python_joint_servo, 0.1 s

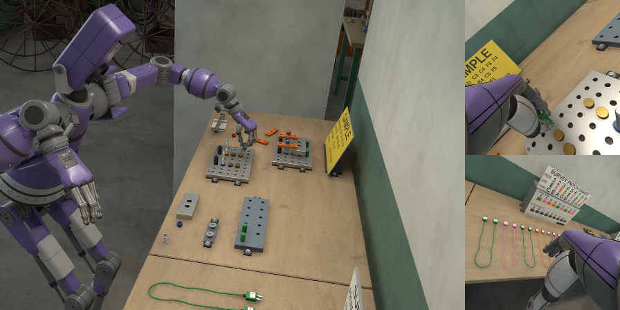R joints 143 93 -76 124 -98 101 -132, 375 -406 318, 0 0 -100, 92 -38 0, 96, tips 15 -12 123, 21 106 124, 4 106 125, -13 107 122. L joints 130 82 -115 86 95 -42 -3, 522 489 87, 0 0 -100, -100 9 0, 6, tips 15 -37 124, 24 -56 125, 6 -60 125, -10 -43 56. Torso joints 428. Base. Camera 939 -1139 954, -24 84 -48, 95 31 7
right.servo_j([2.503, 1.620, -1.332, 2.164, -1.705, 1.770, -2.300])
right.gripper.move(0.096)
right.move_thumb(0.015, -0.012, 0.123)
right.move_index(0.021, 0.106, 0.124)
right.move_middle(0.004, 0.106, 0.125)
right.move_ring(-0.013, 0.107, 0.122)
left.servo_j([2.264, 1.435, -2.000, 1.494, 1.656, -0.734, -0.059])
left.gripper.move(0.006)
left.move_thumb(0.015, -0.037, 0.124)
left.move_index(0.024, -0.056, 0.125)
left.move_middle(0.006, -0.060, 0.125)
left.move_ring(-0.010, -0.043, 0.056)
torso.move(0.428)
base.move(0.000, 0.000, 0.000)

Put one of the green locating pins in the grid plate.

right.servo_j([2.503, 1.619, -1.333, 2.162, -1.707, 1.769, -2.301])
left.servo_j([2.234, 1.475, -1.984, 1.444, 1.733, -0.732, -0.189])
left.gripper.move(0.000)
left.move_thumb(0.016, -0.053, 0.119)
left.move_index(0.022, -0.049, 0.123)
left.move_middle(0.006, -0.051, 0.121)
left.move_ring(-0.010, -0.042, 0.056)
